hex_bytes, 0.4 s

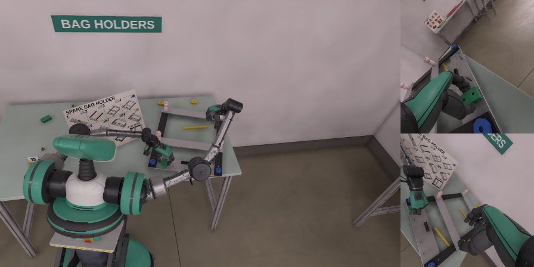R 181 1045 1098, -1 100 0, -51 -1 86, 45, tips 15 17 124, 21 76 125, 4 76 125, -13 77 122, -28 79 109. L -51 1358 1068, 0 100 1, -100 0 7, 27, tips 16 -25 124, 23 -66 125, 6 -66 125, -10 -43 56, -22 -42 51. Base. Camera 1401, 8 72 69, 99 -11 0

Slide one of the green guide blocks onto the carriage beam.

8008008008008008008948008008008008008008008008008008008008008008007FB7FE812800800800E14800800800800800800800800800800800800800800800800800800
